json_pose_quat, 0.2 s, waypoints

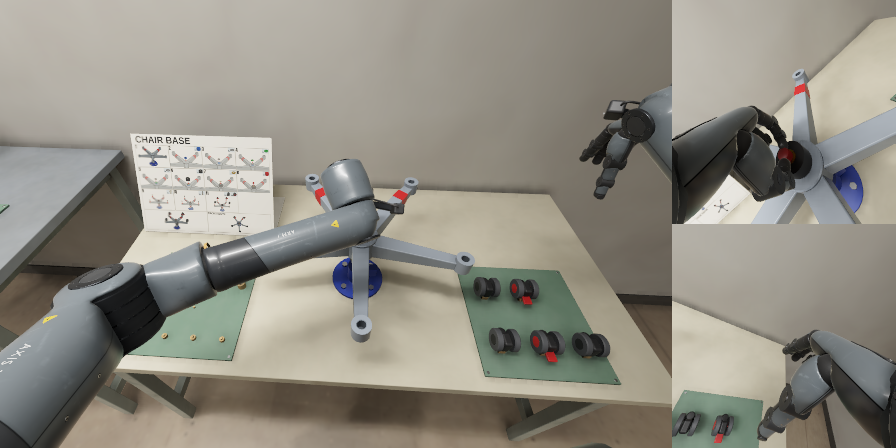R 499 -577 371, 0 -1 -100, 82 -57 0, 96, tips 17 -13 122, 29 106 123, 6 107 125, -18 107 121. L 599 -155 212, 1 -1 -100, -93 37 -1, 5, tips 17 -30 107, 25 -58 108, 6 -45 63, -14 -43 56. Base. Head -10 46. Camera 129 -14 711, 69 -12 -72, -18 -98 0
{"right": {"position": [0.499, -0.577, 0.371], "rotation": [0.003, 0.885, 0.466, -0.002], "gripper": 0.096, "thumb": [0.017, -0.013, 0.122], "index": [0.029, 0.106, 0.123], "middle": [0.006, 0.107, 0.125], "ring": [-0.018, 0.107, 0.121]}, "left": {"position": [0.599, -0.155, 0.212], "rotation": [0.002, -0.561, 0.828, -0.006], "gripper": 0.005, "thumb": [0.017, -0.030, 0.107], "index": [0.025, -0.058, 0.108], "middle": [0.006, -0.045, 0.063], "ring": [-0.014, -0.043, 0.056]}, "base": [0.000, 0.000, 0.000], "head": [-0.176, 0.801]}

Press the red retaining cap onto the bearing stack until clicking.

{"right": {"rotation": [0.003, 0.884, 0.467, -0.002]}, "left": {"position": [0.598, -0.155, 0.205], "gripper": 0.000, "thumb": [0.020, -0.044, 0.101], "index": [0.024, -0.044, 0.100], "middle": [0.006, -0.045, 0.065], "ring": [-0.014, -0.042, 0.058]}, "head": [-0.179, 0.801]}
